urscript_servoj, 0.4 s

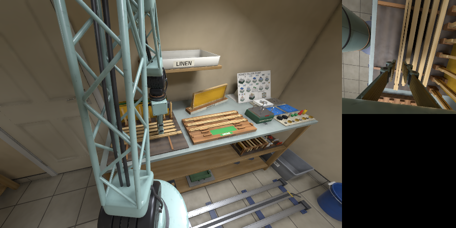R joints 110 13 141 -1 26 -108, -123 -413 93, -1 0 -100, -1 -100 0, 25. Torso joints 35. Base. Head -106 37. Camera -43 126 629, -22 -77 -60, -96 27 0
servoj([1.9203, 0.2340, 2.4577, -0.0140, 0.4470, -1.8927])
rq_move(218)
set_torso([0.035])
set_base([0.000, 0.000, 0.0000])
set_head([-1.8457, 0.6472])

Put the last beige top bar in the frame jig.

servoj([1.8880, 0.2701, 2.4805, -0.0047, 0.3884, -1.8607])
set_base([0.000, 0.000, -0.0001])
